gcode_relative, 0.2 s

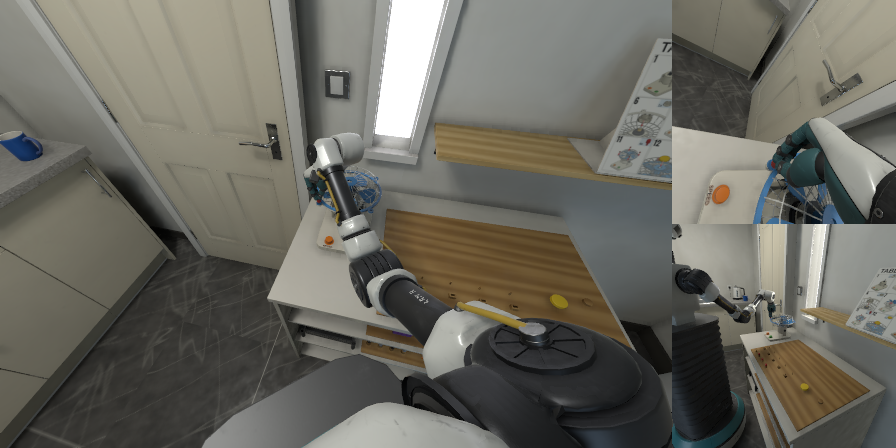R 619 -247 190, -1 -6 -100, 90 44 -4, 0, tips 15 43 123, 23 49 125, 6 54 125, -11 43 56, -22 42 52. Base. Head -26 47. Camera 71 -38 705, 60 -30 -74, -44 -90 1

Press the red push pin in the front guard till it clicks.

G91 G1 X-1.0 Y0.0 Z-2.7
M100 (thumb) -0.6 -2.4 1.4
M100 (index) 0.0 1.1 0.2
M100 (middle) 0.3 1.0 0.5
